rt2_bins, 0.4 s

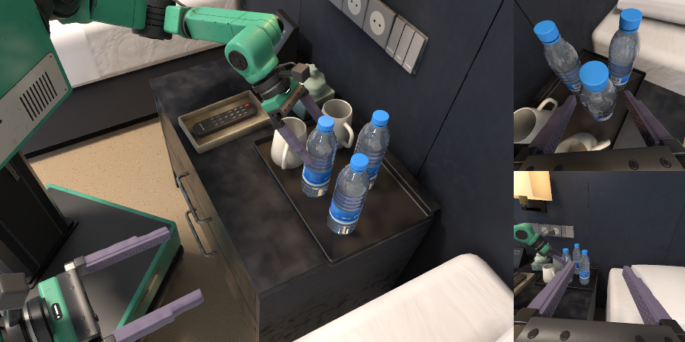R 473 -157 329, 64 76 -10, 76 -65 -3, 80. L 565 245 152, 68 -14 -72, -20 -98 0, 80. Camera 633 -335 789, -20 59 -79, 95 32 0

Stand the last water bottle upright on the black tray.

0 128 128 128 128 128 128 0 82 137 178 128 128 128 1
